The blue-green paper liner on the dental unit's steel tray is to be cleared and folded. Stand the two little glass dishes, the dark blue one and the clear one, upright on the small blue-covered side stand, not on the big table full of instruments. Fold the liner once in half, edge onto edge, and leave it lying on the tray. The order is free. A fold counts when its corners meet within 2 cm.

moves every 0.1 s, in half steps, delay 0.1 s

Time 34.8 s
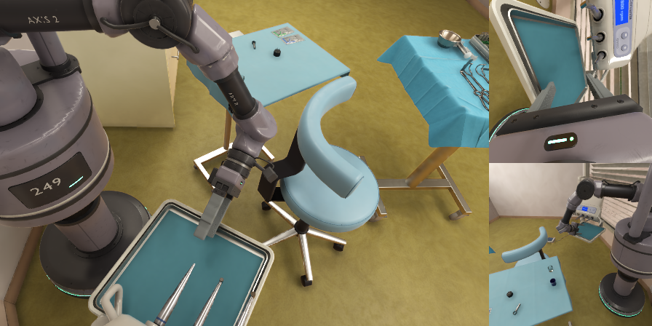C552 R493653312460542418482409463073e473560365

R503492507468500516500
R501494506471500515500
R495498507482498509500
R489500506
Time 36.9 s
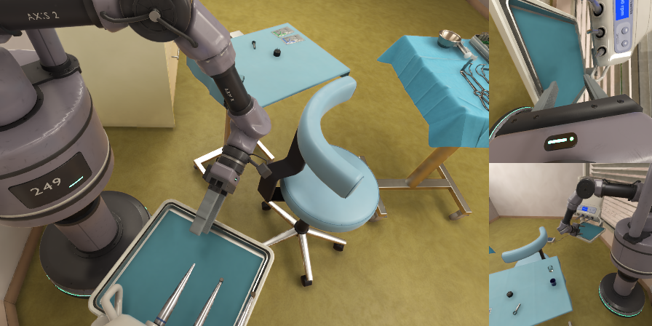C552 R490654314464554424477416451058e471549362

R509510494534502482496
R507512495534500482500
R507512495534500484496
R505510497534500484500
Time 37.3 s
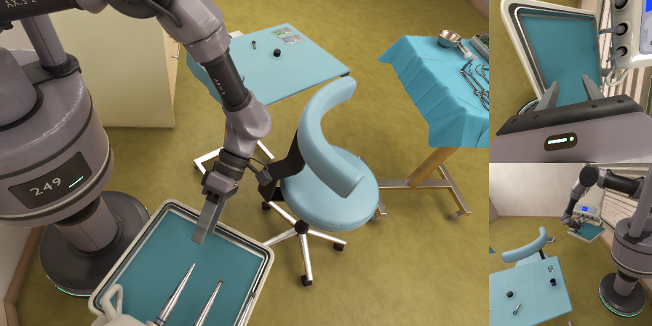C552 R492657313472575441467434432050e467538354

R503510496534500484500
R500510498534500484500
R498512498534500484500
R498512498534500484500
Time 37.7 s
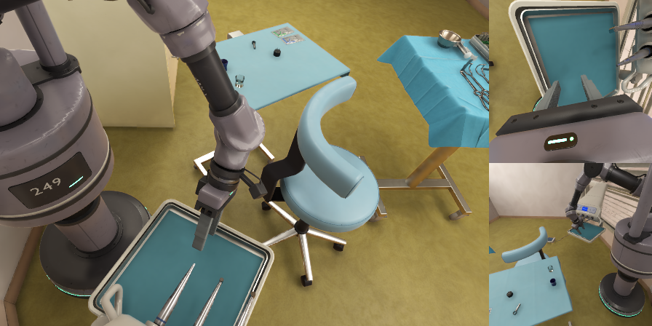C552 R492659312482591462461458418050e462529344

R498512498534500482500
R498512498534500484500
R498512498534500484500
R500512500534500484500
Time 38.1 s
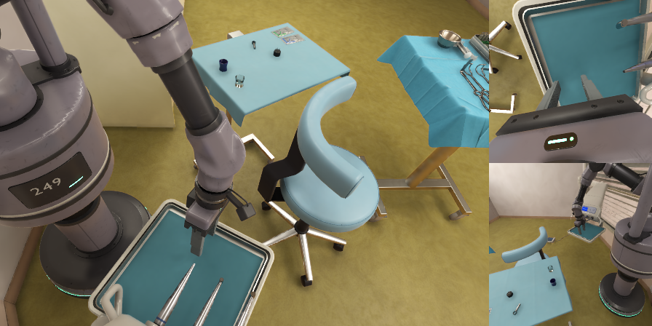C552 R492662312493599486457484411050e457526333

R500512500532500484500
R500508500520500490500
hold
hold
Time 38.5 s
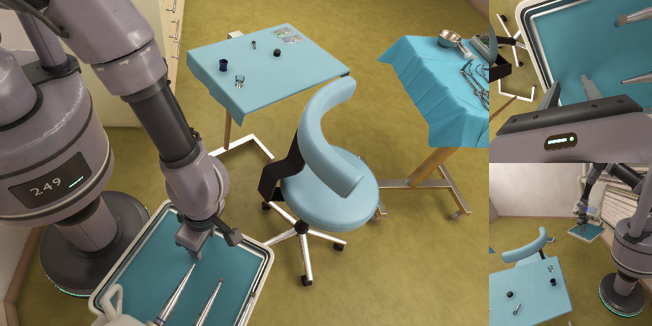C552 R492664311502600504456504410050e454527326

hold
R498508502502500500503
R495516503
R497514504
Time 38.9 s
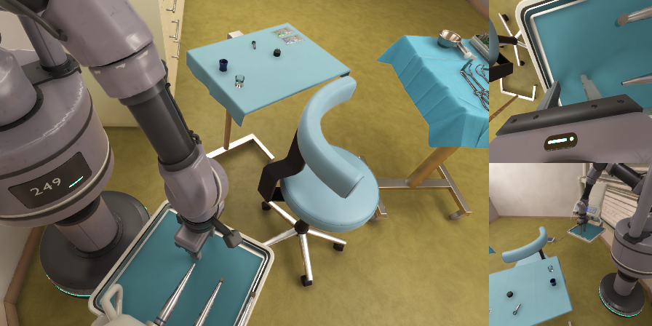C552 R492665312502600505457505410050e455528326

R498508502500500500511
R496504497
R495504493500500500510
R496504491
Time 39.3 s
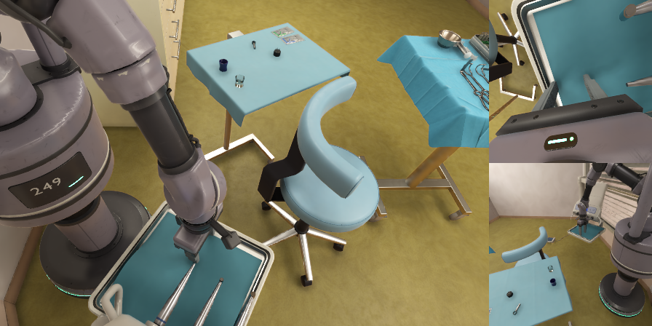C552 R491666311502600504457505410069e455528325

R496504491
R497504493
R498504498
hold
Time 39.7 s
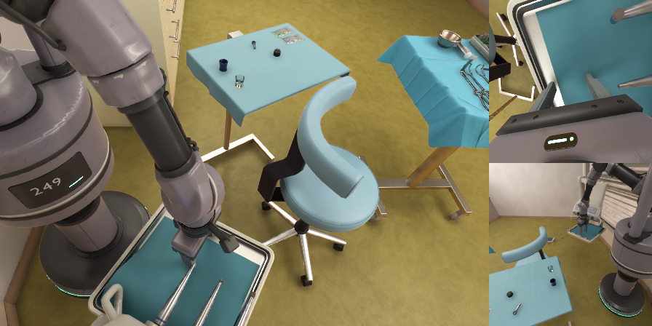C552 R491666310502600504457505410070e455528325

hold
R500506502498500502500
R500510502493500505500
R500510500493500505500
R500508500495500503496
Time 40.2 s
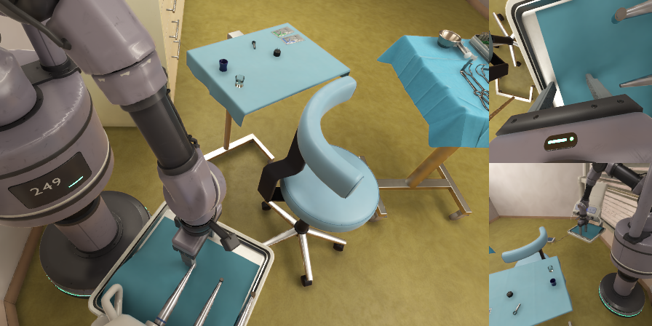C552 R491667310500600500457500410071e456529327

R502506502
R501506504
R500506502498500502497
R500506502496500501500
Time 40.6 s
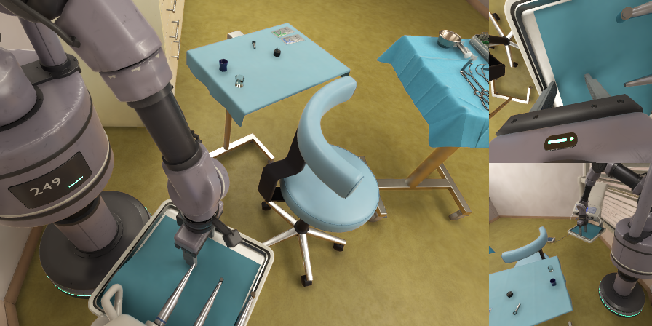C552 R491667310499600499457498410064e456529327

R500506500496500501500
R500506500495500503500
hold
R500506500
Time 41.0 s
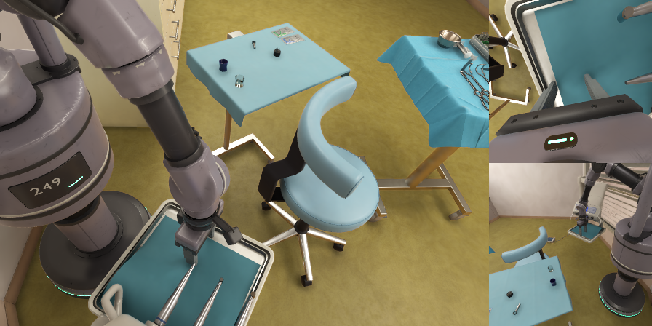C552 R491667310498600496456496410064e457529328

R500506500498500502503
hold
hold
hold
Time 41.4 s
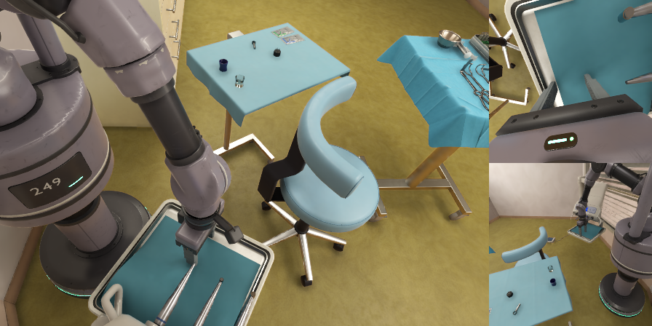C552 R491666310498600496456496410066e457529329

hold
R500504500495500503500
R500502502491500504500
R500500502486500507500
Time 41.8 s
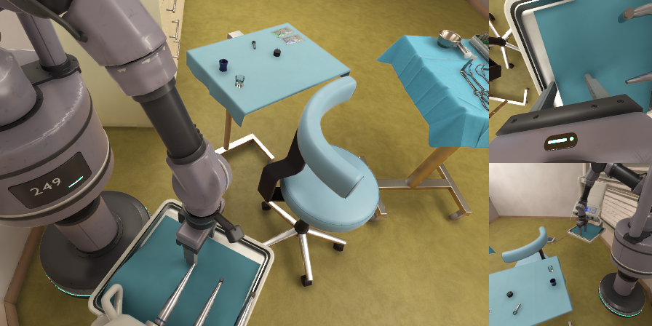C552 R491666310497600493456493410066e457529330

R500498500484500509500
R500496500484500509500
R500496500482500509500
R500494500480500510500
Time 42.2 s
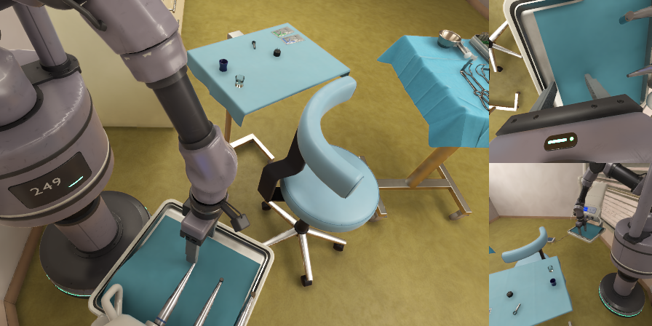C552 R491665310491598482457479412067e459529335

R500494502477500512500
R500492500477500512500
R500490500475500511500
R500488500473500513500
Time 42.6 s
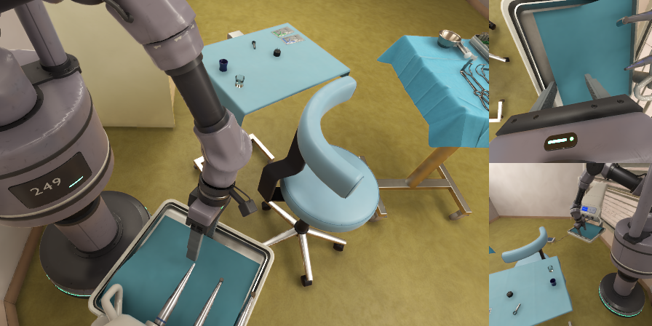C552 R491663310483592465459461417067e463531343

R502486502473498513500
R504490503482498509500
R500498500493500503500
hold
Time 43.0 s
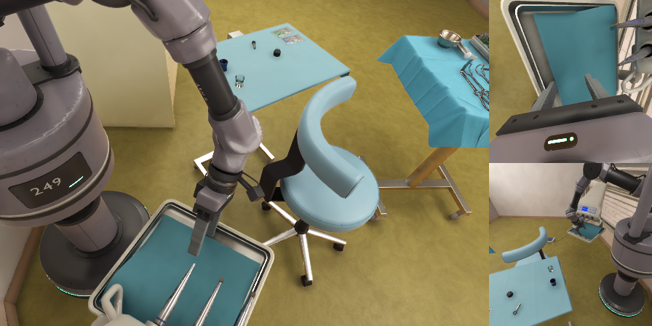C552 R491661311478586453463448423067e465534348

R500500500
hold
hold
hold
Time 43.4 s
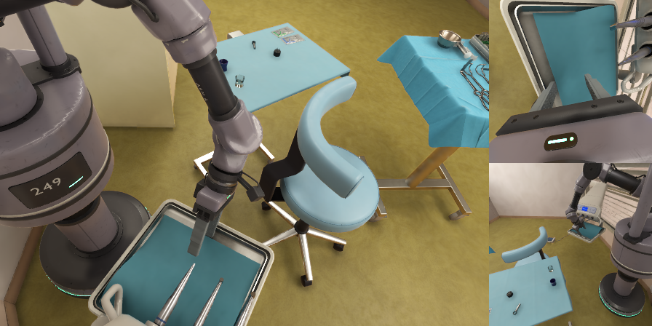C552 R491661311478586453463448423067e465534348

R500492502486500507500
R502486502473500515500
R503484505468500516500
R504484503466500516500
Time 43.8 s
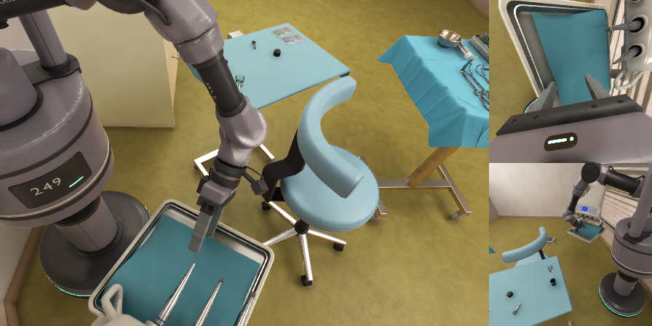C552 R491658311471575441468434432067e468540354

R501486504466500516500
R503488507466500516500
R503488505466500516500
R503488505468500516500
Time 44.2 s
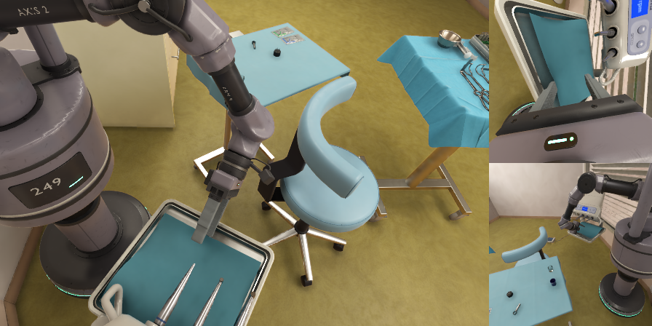C552 R492655312463554425476416451067e472552362

R503490507468500516500
R503490507466498516500
R503490507466498516500
R503492507469500514500
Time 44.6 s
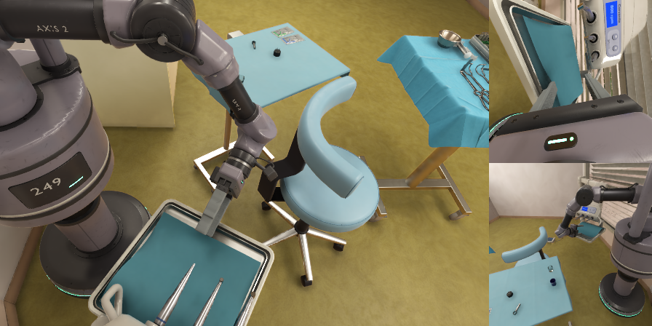C552 R493652314458530414487405473067e473568368

R496498507480500510500
R489502506
R485500505
R484500507
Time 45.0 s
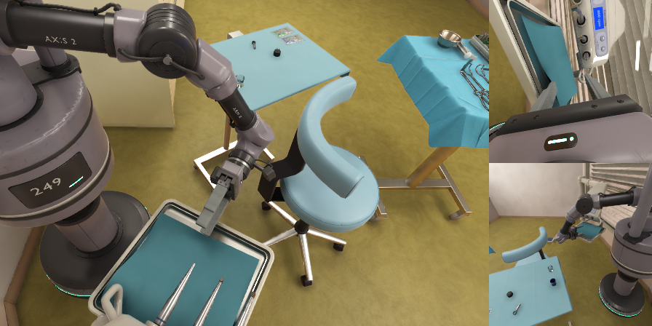C552 R491652315457521412491402481067e473574370

R484500509
R484500509
R484502507
R484500507
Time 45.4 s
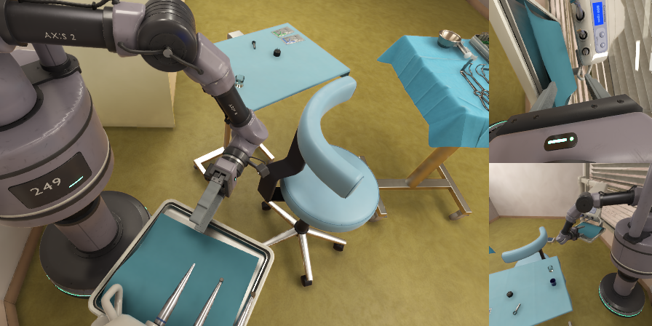C552 R487652317457521412491402481067e473572371

R491500504
R498500502
hold
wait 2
R505498497496500501500
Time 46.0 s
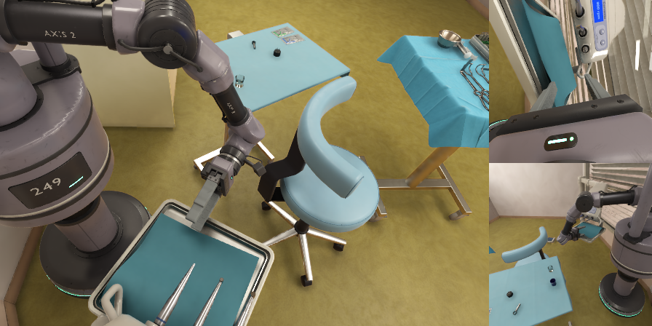C552 R486652318457521412491402481067e473571372

R511494496491500504500
R513492494489500506500
R516490493489500504500
R516490493489500504500
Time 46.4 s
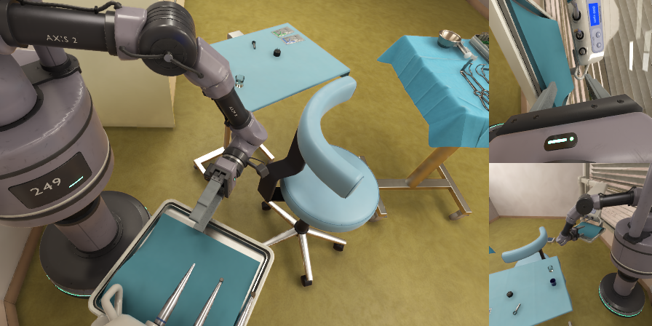C552 R488651317456514411494401488067e473577371

R518492491489498506500
R518494491491498506500
R516494493491500504500
R507496495493500503500
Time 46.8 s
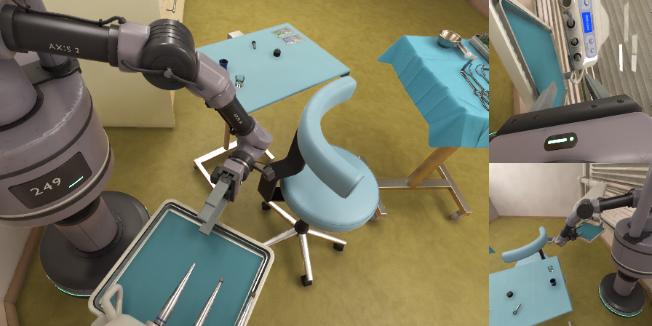C552 R492649315456506410498400495067e472584370

hold
R500500500
hold
R500500500502500498497
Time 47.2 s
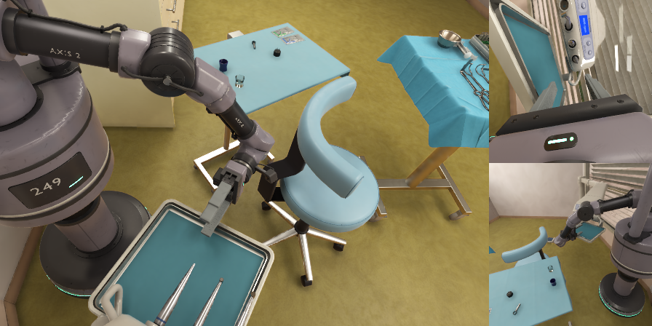C552 R493649315456503410499400497067e472585370

R500502498514500493500
R500508498527500487500
R498510498534500484500
R498510500536500483495
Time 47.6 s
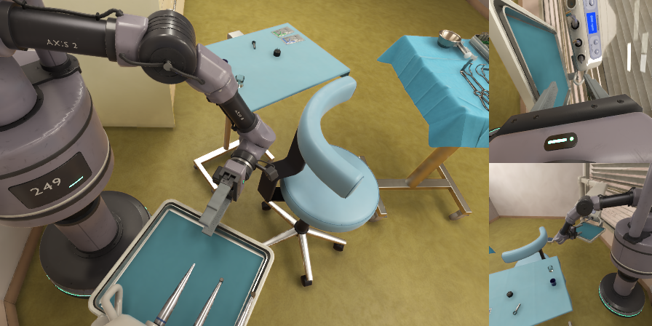C552 R493650314458521412491402481064e473572369

R498512500536502483500
R500512500534502482500
R500512498534500482500
R500512498536500483495
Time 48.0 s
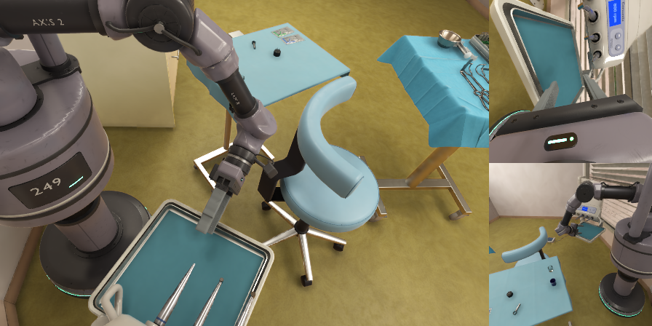C552 R492653314462548421479412456059e472555365

R498512498536502483500
R500512498534500482500
R500514498534500484500
R498514498536500485500
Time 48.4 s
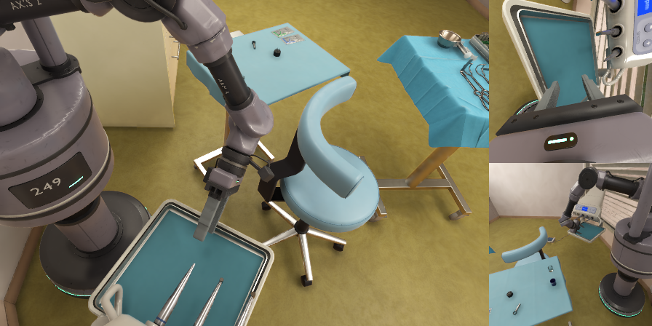C552 R492656313470571437469430436054e469541357

R499512496536500483500
R499512496534500482500
R499512496534500484500
R499512496536500485500
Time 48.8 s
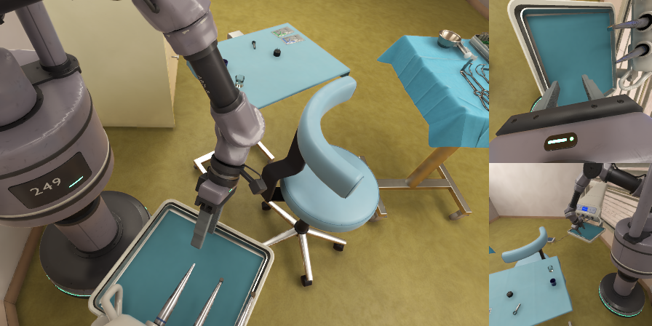C552 R492659313480588458461453420054e463531348

R498512498536500483500
R498514498534500482500
R500514498534500484500
R500514498536500485500
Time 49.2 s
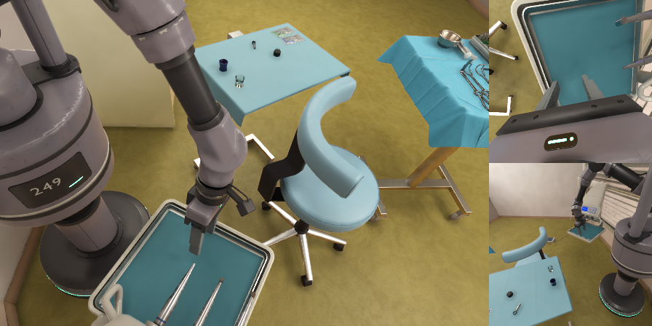C552 R491662312491598483457481412054e458526336

R498514500534500482500
R498514500532500484500
R500516500520500490500
R502518500
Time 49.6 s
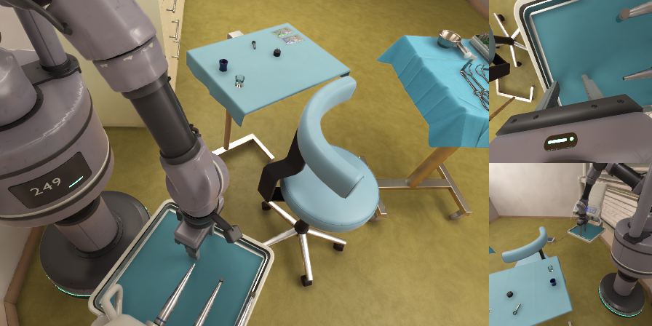C552 R491665312502600504456504410054e455527326

R502512502
R500508500500500500508
R497504495
R495504493502500500517
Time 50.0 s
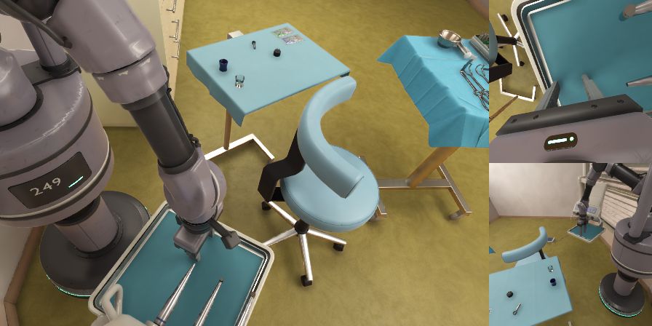C552 R491666311502600504456505410053e455528326

R495504493
R493504493
hold
hold
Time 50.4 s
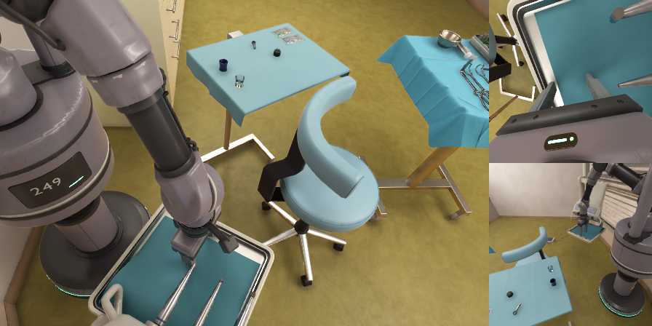C552 R490666310502600504456505410070e455528325

R500506500
hold
hold
hold
R500508502497498504500
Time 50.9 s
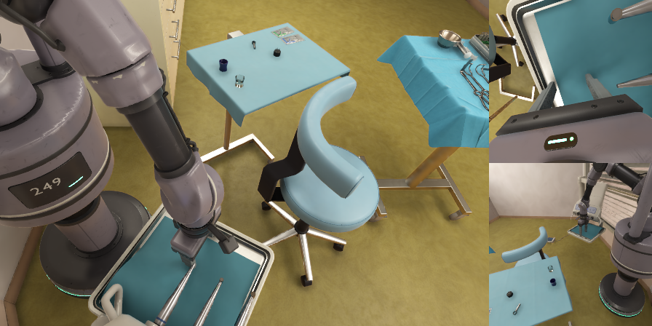C552 R491666310502600504456505410070e455528325

R500510500493498505500
R500510500493500503500
R500508502496500501496
R501508504498500502500
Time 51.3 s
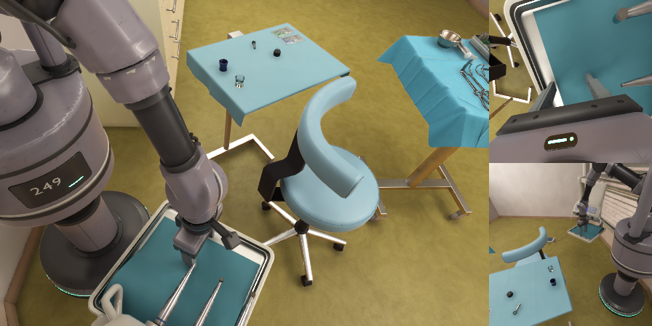C552 R490667310500600499456499410070e456529327

hold
R501508504500500500505
R500508500498500502509
R498506500495500503500
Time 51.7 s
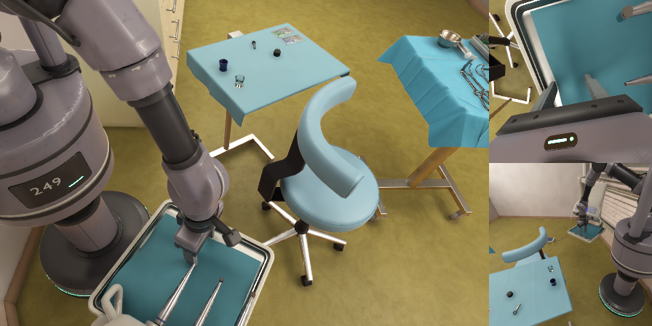C552 R491667310500600498456498410065e456529327

R500504500493500503500
R500502500491500504500
R500500500488500508500
R500498502484500509500
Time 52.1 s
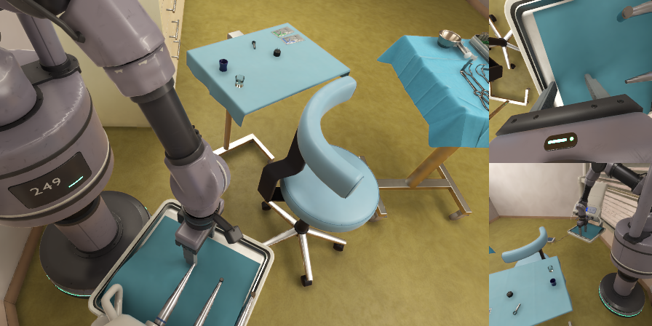C552 R491666310497600494456493410066e457529330

R500496502480500510500
R500494500477498512500
R500492500475498513500
R500492502473500513500
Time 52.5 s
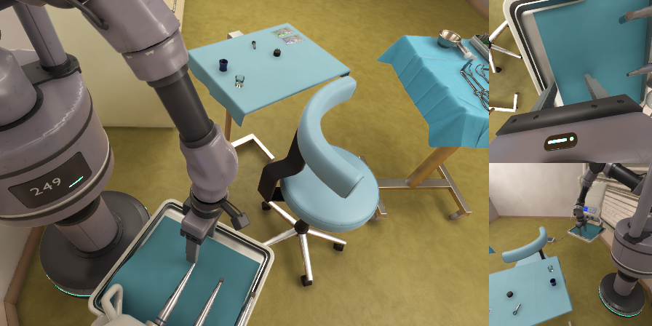C552 R491664310490597479458477412066e460529337

R500490502471500515500
R500486500468500516500
R502484500466500516500
R504482503466500516500
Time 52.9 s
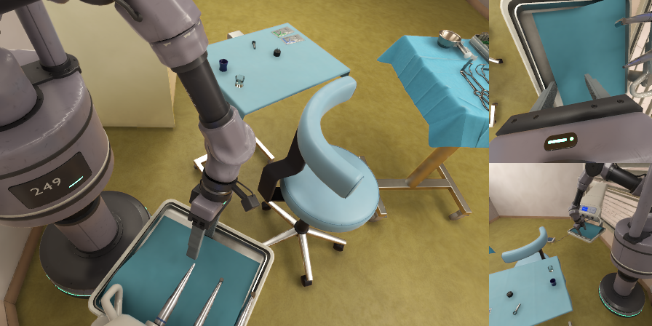C552 R491662311480589459461454420066e465533347

R504482503466500518500
R504482503466498518500
R503484505466498516500
R503484505466500516500
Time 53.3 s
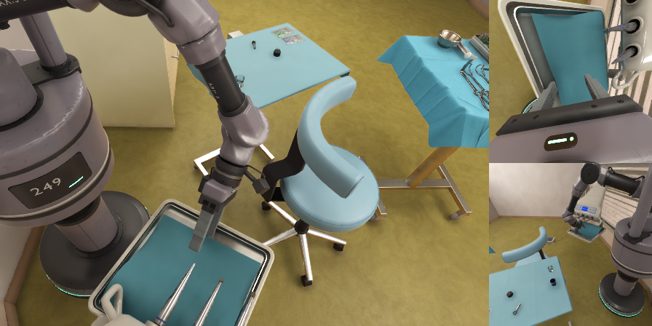C552 R491657311470573438469431435066e469542356

R503486505468500516500
R501492504480500510500
hold
hold
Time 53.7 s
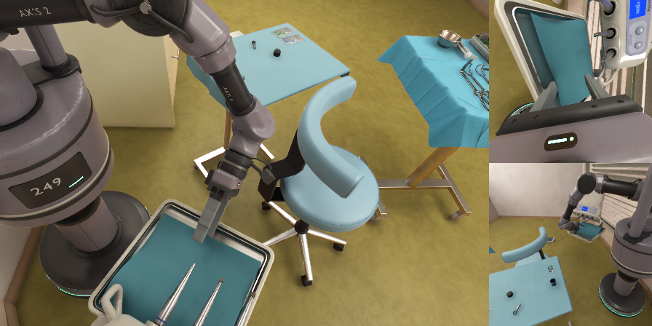C552 R492655312464557427475418448066e471550361

hold
R500494500496500501500
R500488500491500502500
R500486502491500504500
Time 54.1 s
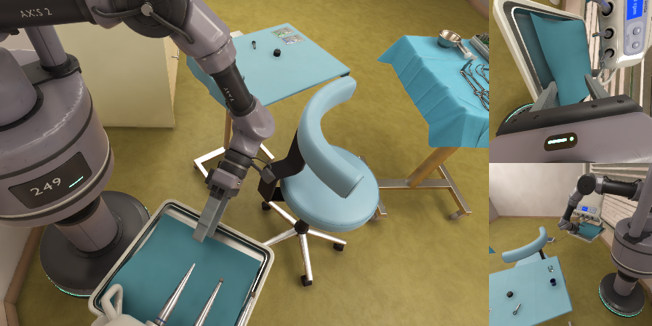C552 R492654312464555425476417450066e471551362

R500486502489500506500
R502486500484500507500
R502488502484500507500
R500492502491500504500
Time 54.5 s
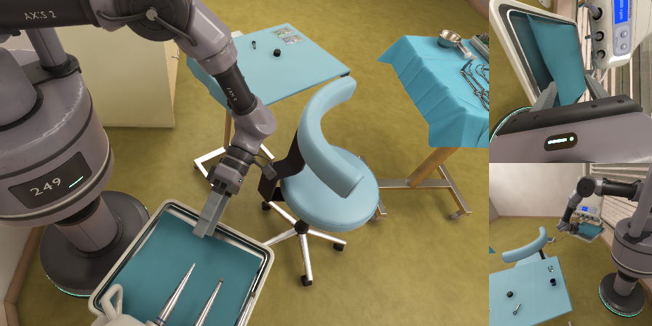C552 R492651313461546420479411458066e472555364

hold
hold
hold
R500502500491500504500
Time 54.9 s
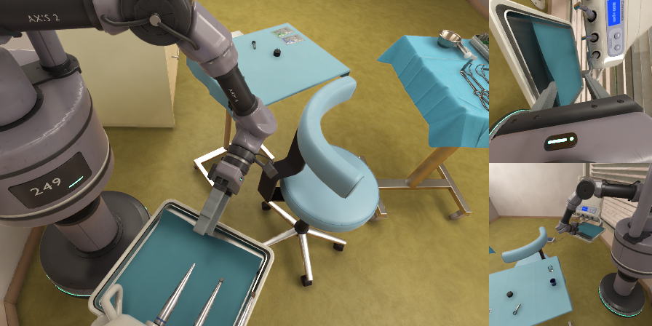C552 R492650313461544419481410461066e472555365

R500504500482500509500
R500508498477500512500
R500508498477500512500
R500508500477498512500
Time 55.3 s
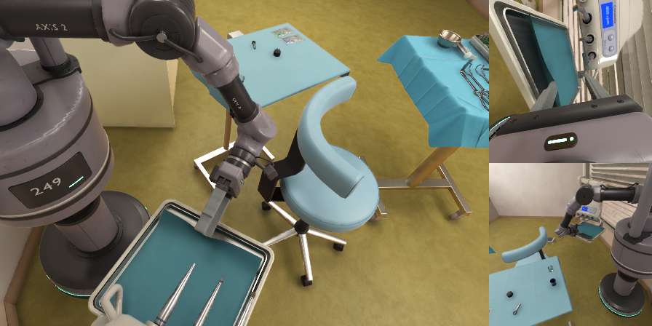C552 R492651312458530414487405473066e473569367

R500506502480498510500
R500504500487500506500
hold
R500500500
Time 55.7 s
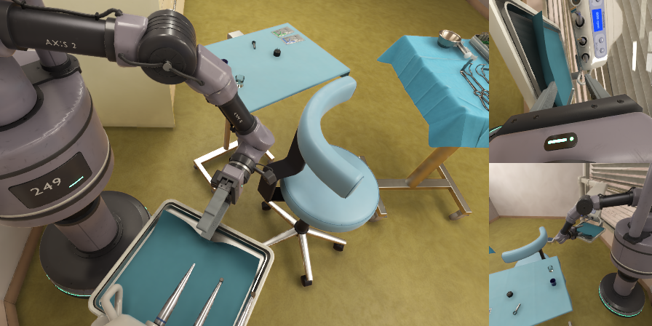C552 R492652313457517412492401485066e473578368

hold
hold
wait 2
R495500503
R491500506
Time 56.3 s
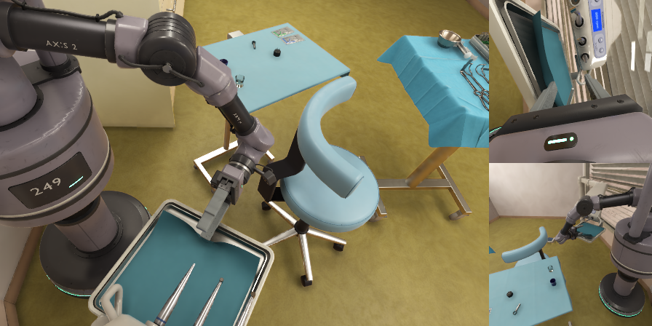C552 R492652313457517411492401485066e473577368

R486500509
R486500511
R486498511
R484500509
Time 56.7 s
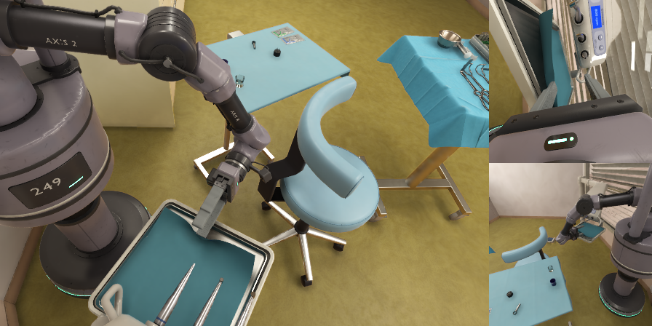C552 R489652315457517411492401485066e473575370

R484500509
R488500510
R493500507
hold
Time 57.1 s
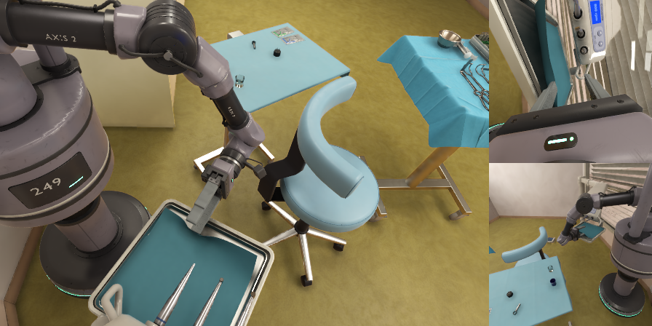C552 R486652317457517411492401485066e473573371

hold
R494502499
R486502497502500500500
R482502497
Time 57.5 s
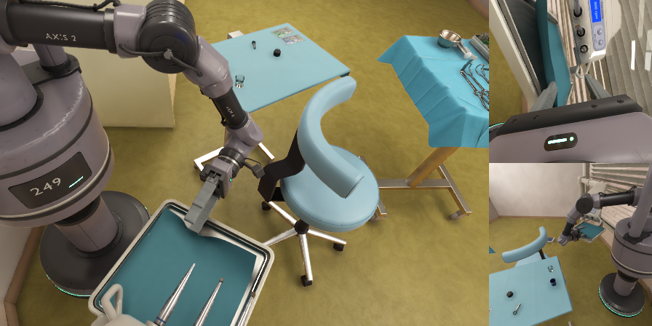C552 R484653317457518411492402484066e473572371

R482502497502500498500
R482502498
R483500503
R489500502
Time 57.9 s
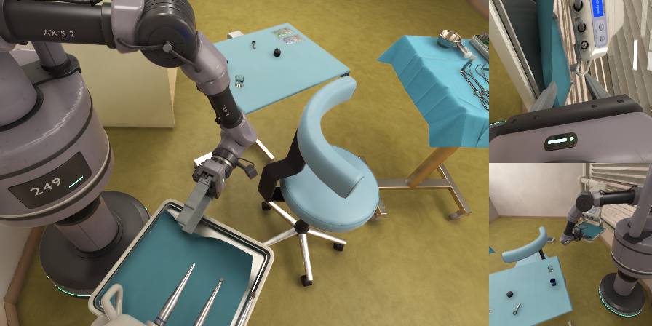C552 R480653316457519411492402483066e473569372

hold
hold
hold
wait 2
R505500505
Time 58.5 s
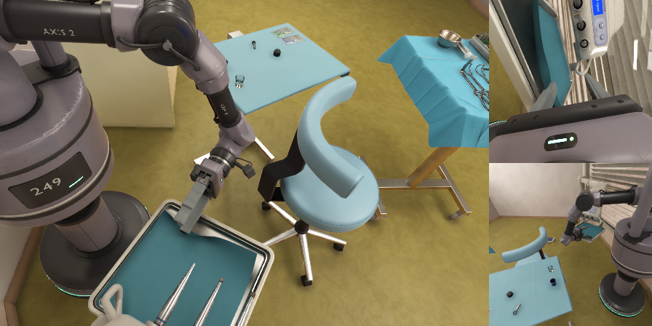C552 R480653316457519412492402483066e473569372

R511500508
R516500509
R518500510
R521500506
